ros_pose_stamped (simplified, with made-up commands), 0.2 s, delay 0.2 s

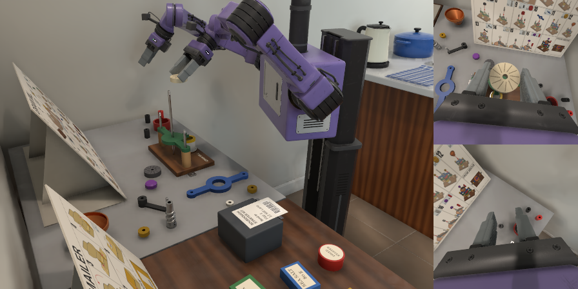R 548 -264 296, 57 -23 -79, -38 -93 0, 37. L 437 -25 300, 73 25 -64, 34 -94 1, 55. Base. Camera 489 1142 613, -13 -89 -44, -99 16 -2
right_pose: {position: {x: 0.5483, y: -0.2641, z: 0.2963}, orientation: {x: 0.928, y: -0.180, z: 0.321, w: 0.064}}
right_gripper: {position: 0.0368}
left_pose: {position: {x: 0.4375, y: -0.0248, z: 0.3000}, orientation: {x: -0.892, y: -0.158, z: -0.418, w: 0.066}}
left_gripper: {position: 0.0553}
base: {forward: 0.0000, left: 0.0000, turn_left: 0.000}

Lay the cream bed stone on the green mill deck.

right_pose: {position: {x: 0.5491, y: -0.2636, z: 0.2963}, orientation: {x: 0.928, y: -0.180, z: 0.321, w: 0.064}}
left_pose: {position: {x: 0.4283, y: -0.0259, z: 0.2824}, orientation: {x: -0.888, y: -0.184, z: -0.413, w: 0.080}}
left_gripper: {position: 0.0452}
